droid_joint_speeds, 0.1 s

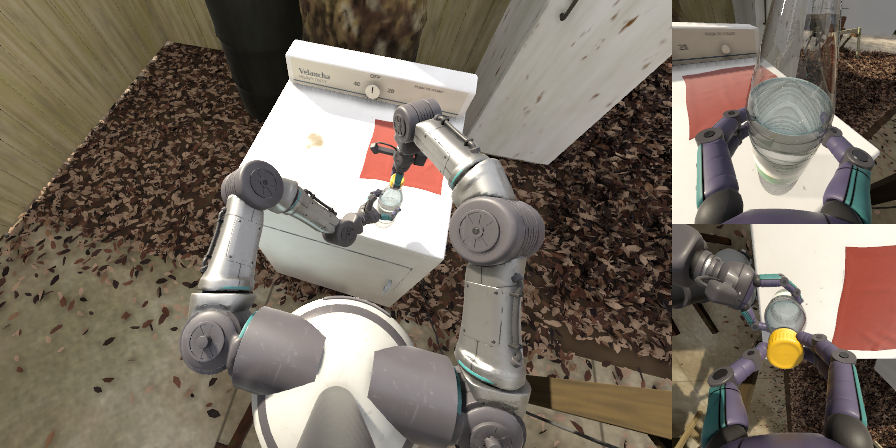R joints 124 -5 40 53 -30 -78 34, 415 -27 1112, 0 0 -100, 100 3 0, 22, tips 0 -17 95, 8 15 96, -8 18 97. L joints 101 13 42 107 -19 54 47, 417 -28 1011, 78 -57 -26, -59 -81 0, 51, tips 0 33 96, 8 -29 97, -8 -29 96. Torso joints 406. Camera 40 15 1623, 41 11 -90, 25 -97 0

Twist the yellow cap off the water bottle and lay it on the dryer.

[-0.05, 0.18, 0.35, 0.14, -0.34, -0.07, -1.81, 0.92, 0.000, 0.000, 0.000, 0.000, 0.000, 0.000, 0.000, 0.000, 0.000, 0.00, 0.00, 0.00, 0.00, 0.00, 0.00, 0.00, 0.57, 0.000, 0.000, 0.000, 0.000, 0.000, 0.000, 0.000, 0.000, 0.000, 0.000]
